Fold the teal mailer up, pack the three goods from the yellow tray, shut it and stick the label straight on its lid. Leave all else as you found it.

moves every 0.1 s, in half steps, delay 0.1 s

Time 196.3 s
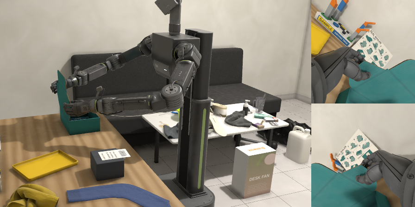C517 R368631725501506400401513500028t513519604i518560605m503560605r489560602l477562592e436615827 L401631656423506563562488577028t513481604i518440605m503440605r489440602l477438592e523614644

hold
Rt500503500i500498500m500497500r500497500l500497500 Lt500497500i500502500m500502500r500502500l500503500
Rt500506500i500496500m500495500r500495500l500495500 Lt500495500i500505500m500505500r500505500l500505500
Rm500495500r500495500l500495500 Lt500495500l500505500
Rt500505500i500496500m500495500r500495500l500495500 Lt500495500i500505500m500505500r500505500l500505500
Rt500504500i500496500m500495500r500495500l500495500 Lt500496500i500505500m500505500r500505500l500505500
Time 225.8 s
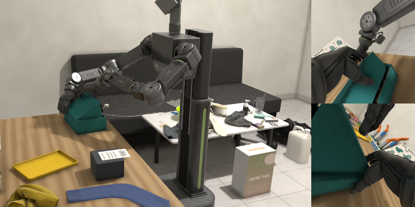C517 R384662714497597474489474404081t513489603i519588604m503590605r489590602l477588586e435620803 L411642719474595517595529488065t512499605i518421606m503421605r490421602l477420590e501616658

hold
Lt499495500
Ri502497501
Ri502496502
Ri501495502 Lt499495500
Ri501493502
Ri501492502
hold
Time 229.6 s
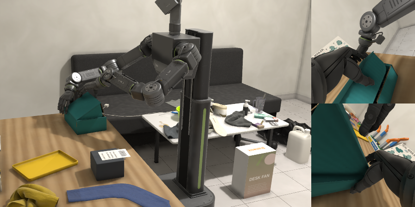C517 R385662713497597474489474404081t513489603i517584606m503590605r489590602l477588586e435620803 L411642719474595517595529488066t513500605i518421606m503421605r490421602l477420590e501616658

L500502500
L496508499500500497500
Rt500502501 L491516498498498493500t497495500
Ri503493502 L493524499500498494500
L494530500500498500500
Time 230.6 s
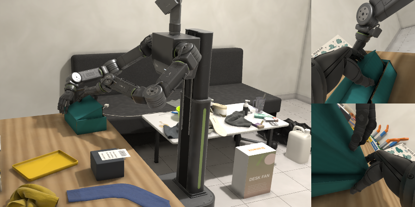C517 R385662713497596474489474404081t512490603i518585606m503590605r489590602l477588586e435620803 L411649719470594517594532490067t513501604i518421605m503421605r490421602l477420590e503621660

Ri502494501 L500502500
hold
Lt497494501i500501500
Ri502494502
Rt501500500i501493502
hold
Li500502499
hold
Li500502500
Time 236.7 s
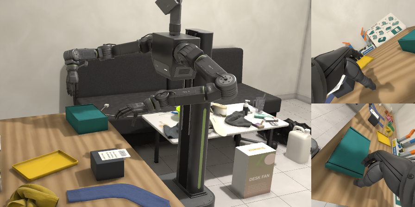C517 R393638725496599517523517404050t513508605i518570605m503570605r490571602l477572592e424596803 L471644634449585489575550543081t512510604i518412605m504412605r490411602l477413586e584600646

L560500392496446483500
L560500392496446483500
L560500392499446483500e498488496
L561502391499446483500e492484490
L560502389499446483500e487480485
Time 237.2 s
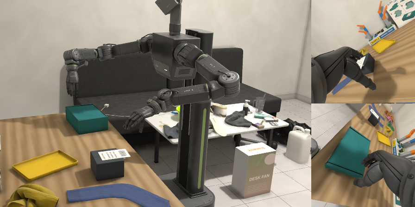C517 R393637725496598517523517404050t513508605i518570605m503570605r490571602l477572592e424596803 L482644613465590473561543567081t512510604i518412605m504412605r490411602l477413586e586597646

L557502395496450483500e479478481
L543500423497462489500
L526498456
hold
hold
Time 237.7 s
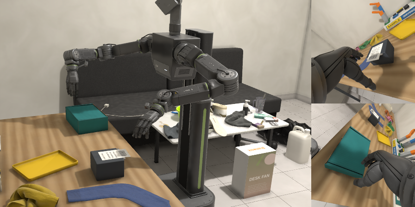C517 R393638725496598517523517404050t513508605i518570605m503570605r490571602l477572592e424596803 L490645598478592466547540579081t512510604i518412605m504412605r490411602l477413586e584595644

hold
hold
L503504497493510507500t500498501i500504501m500503500r500503500l500502501
L505508491485520516500t500493501i500509501m500509500r500509500l500506503
L508512488480530522500t500488501i500512500m500512500r500512500l500508504
L511514488477534525500i500511499m500512500r500512500l500507503
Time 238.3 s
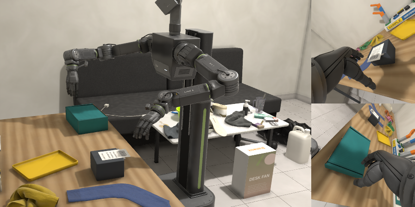C517 R393638725496598517523517404050t513508605i518570605m503570605r490571602l477572592e424596803 L490645597473589463549546574075t512506604i518419606m504418605r490418602l477417588e587599647

L511516488476534527500i500503500m500505500r500505500l500508503
R500500503 L509518487475534528500t500496499i500504500m500505500r500505500l500503501
L509518487475534528500t500497498l500504501
L508518488476536527500t500501500i500504500
L508520488476536527500t501484499i499511499m500507499
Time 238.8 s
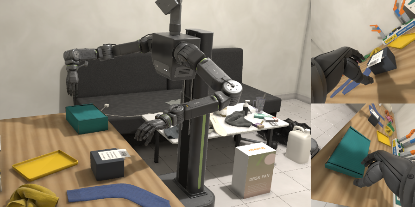C517 R393638725496598517523517404050t513508605i518570605m503570605r490571602l477572592e424596803 L491648594451577459554564555054t513495605i518428605m504428605r490428602l477425592e591613657

L508520488476536527500t500497500i499500500m500501500
L506522487477536528500t501486499i500506500m500503500
L504522487479534527500t500505500i500495501m500497501
L492528485480530525500i500496500m500498500
L479532484484524521500i500495500
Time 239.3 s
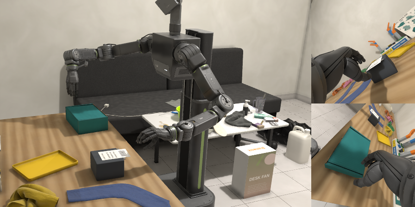C517 R393638725496598517523517404050t513508605i518570605m503570605r490571602l477572592e424596803 L491651590429560463551580531039t513485605i517434606m504432605r490429602l476427592e582633669

L478526488489516515500
hold
L494504500497504503500
hold
hold
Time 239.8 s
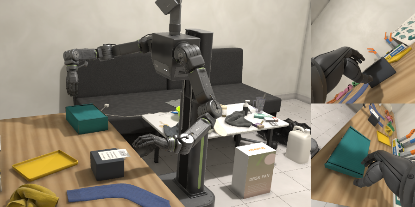C517 R393638725496598517523517404050t513508605i518570605m503570605r490571602l477572592e424596803 L488656588420550467546587519049t513491605i517429606m504430605r490429602l476427592e570639668

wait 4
L500496503
hold
hold
hold
L486498495t500496500i500504500m500505500r500505500l500504500
L468500487
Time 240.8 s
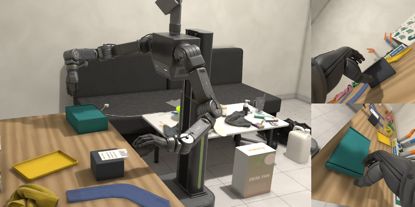C517 R393638725496598517523517404050t513508605i518570605m503570605r490571602l477572592e424596803 L488656588420550467546587519048t513491605i517430606m504431605r490430602l477429592e570639667

L455500484t500496500i500504500m500505500r500505500l500503500e451502480
L451500483t500496500i500505500m500505500r500505500l500503500
L451498483t500496500i500505500m500505500r500505500l500503500
L455498484t500496500i500506500m500505500r500505500l500503500
L468496487t499495500i500506500m500505500r500505500l500503500
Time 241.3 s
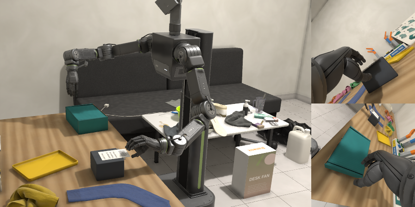C517 R393638725496598517523517404050t513508605i518570605m503570605r490571602l477572592e424596803 L478656584420550467546587519033t513485605i517438606m504439605r490438602l476434592e561638663

Lt499495500i500506500m500505500r500505500l500504500
Lt500495499i500506499m500505500r500505500
L499498501t500494499i500506499m500505500r500505500l500504500
Lt500495500i500505500m500505500r500505500l500504500
Lm500505500r500505500l501504500
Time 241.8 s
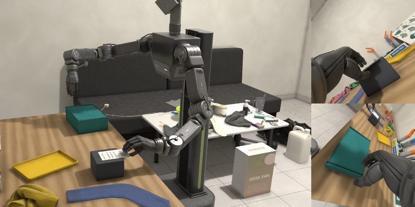C517 R393638725496598517523517404050t513508605i518570605m503570605r490571602l477572592e424596803 L476656583420550467546587519017t513477604i517447605m504447605r490446602l476440592e558638662

Lt500497500i500504500m500505500r500505500l501506500
Lt500495500i500505500m500505500r500505500l500505500
Lt500495500i500505500m500505500r500505500l500506500
Lt500495500i500505500m500505500r500505500l500506500
Lt500495500i500505500m500505500r500505500l500506500
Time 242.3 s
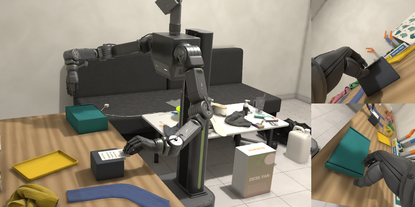C517 R393638725496598517523517404050t513508605i518570605m503570605r490571602l477572592e424596803 L476656583420550467546587519004t513471605i517454606m504454605r490454602l477449592e558638662

Lt500495500i500504500m500501500r500504500l500506499
L500498503t500497499i500502499m500501499r500503500l500506499
Lt500495498i500504498m500503498r500505500l500508500
Lt501491496i500506497m500504498r500502499
Lt501488495i500507497m500504498r500503499
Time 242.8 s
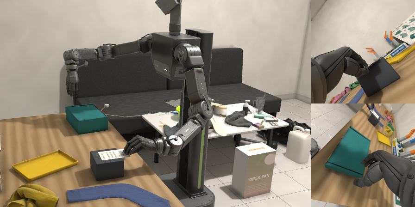C517 R393638725496598517523517404050t513508605i518570605m503570605r490571602l477572592e424596803 L476656583420550467546587519000t513469605i518457605m504456605r489458603l476458592e558638662

Li499505498r501503498
Li499505498
hold
hold
L501486501
L501472501
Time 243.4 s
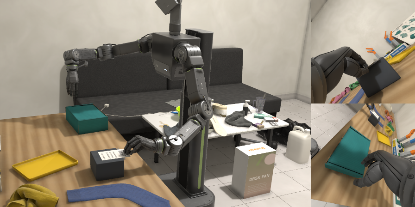C517 R393638726496598517523517404050t513508605i518570605m503570605r490571602l477572592e424596803 L476656583420550467546587519000t513468604i517457605m503456605r490458602l477460592e558638662

L503456503
L504444504
L507432504
L506418505
L504402504t501492498i500506498r499500500
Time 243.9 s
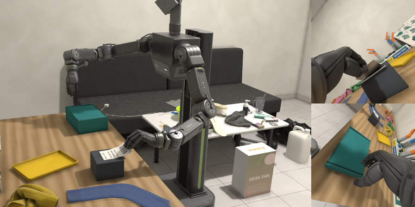C517 R393638725496598517523517404050t513508605i518570605m503570605r490571602l477572592e424596803 L476648583420550467546587519000t513466603i517457605m503457605r490460602l477460592e563636661

L503396506
L503418506
hold
hold
hold
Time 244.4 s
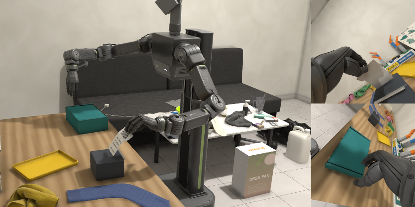C517 R393638725496598517523517404050t513508605i518570605m503570605r490571602l477572592e424596803 L477632584420550467546586519000t513466604i518457605m503457605r489460602l477460592e572629657

hold
hold
R501498501 L479496541500498500500
R501498499500498500500e498492493 L459498581500496500500
Re497490492 L439498615500494500500
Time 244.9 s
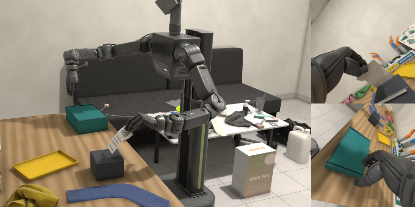C517 R393638725496598517523517404050t513508605i518570605m503570605r490571602l477572592e424595803 L475631586420550467546587520000t513466604i518457605m503457605r489460602l477460592e573629658

L434498629499494501500i499507497m500503499r501501500
R500500503 L432498632499494501500
L430496634499494501500
L430498634500494500500
L430496634e478522515
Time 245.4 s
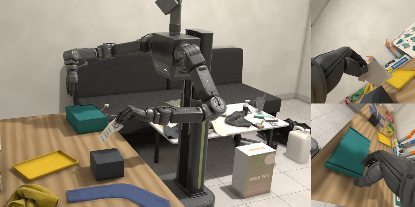C517 R393638725496598517524517405050t513508605i518570605m503570605r490571602l477572592e424594803 L463631608422550463545587521000t513466604i518457605m503457605r490461602l477460592e574634664

L433498634500496500500e468524514
L433496634500496500500e457530518
L432498632500494500500e445538525
L432496632500494500500e434544535
L433496634e429546546
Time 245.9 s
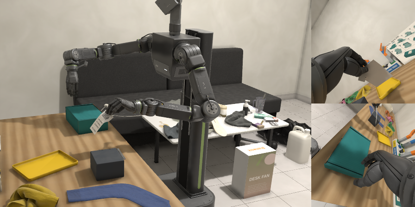C517 R393638725496598517524517405050t513508605i518570605m503570605r490571602l477572592e424594803 L448631636424550459544587523000t513466604i518457605m503457605r490461602l477460592e565641669

L435498635500498500500e425546556
L437498635e424544566
L439496636e423542573
L442496636e425538580
L442498636e426532584
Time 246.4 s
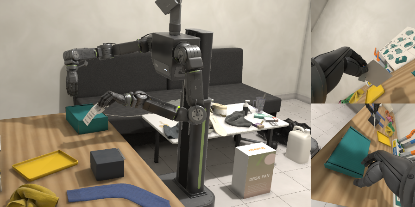C517 R392638725496598517524517404050t513508605i518570605m503570605r490571602l477572592e424594803 L436631659425550457544587524000t513466604i518457605m503457605r490461602l477460592e553649679

L442496636e424522572
L442496636e420508547
L442496636e413496519
L443500635e407488502
L451508623e414486506
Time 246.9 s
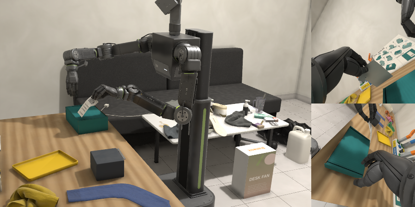C517 R392638725496598517524517404050t513508605i518570605m503570605r490571602l477572592e424594803 L423631688425550458544586524000t513466604i518457605m503457605r490461602l477460592e534652692

L459518605e432490522
L475536575e463496526
R503498500 L492550547e490502520
L508560526e509506511
L516560515e517506505
